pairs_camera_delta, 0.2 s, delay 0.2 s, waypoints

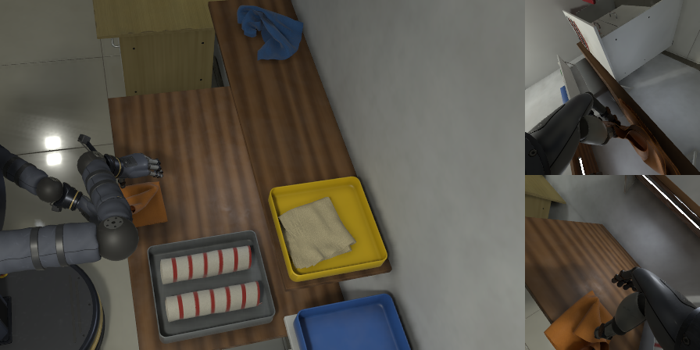R -363 3 1659, -2 47 88, 83 -49 27, 89, tips 15 -5 124, 21 99 125, 4 99 125, -13 100 122, -28 99 105. L -410 113 1688, 85 -15 50, -34 -89 31, 5, tips 11 -42 124, 21 -50 126, 4 -75 125, -12 -58 121, -28 -58 109. Base. Camera 2424, 12 -53 -84

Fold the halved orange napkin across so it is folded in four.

R: position x=-1 y=+2 z=+1 rotation rx=-0.1 ry=+0.1 rz=+0.2 thumb thumb_x=+0 thumb_y=-1 thumb_z=+0 index index_x=+0 index_y=+0 index_z=+0 middle middle_x=+0 middle_y=+0 middle_z=+0 ring ring_x=+0 ring_y=+0 ring_z=+0 little little_x=+0 little_y=-1 little_z=+0 | L: position x=+0 y=+0 z=+1 rotation rx=-0.2 ry=-0.1 rz=-0.2 grip=-5 thumb thumb_x=+5 thumb_y=-11 thumb_z=-4 index index_x=-1 index_y=+10 index_z=-4 middle middle_x=+0 middle_y=-1 middle_z=+0 ring ring_x=+0 ring_y=+0 ring_z=+0 little little_x=+0 little_y=+0 little_z=+0 | base forward=+0 left=+0 turn_left=-0.1
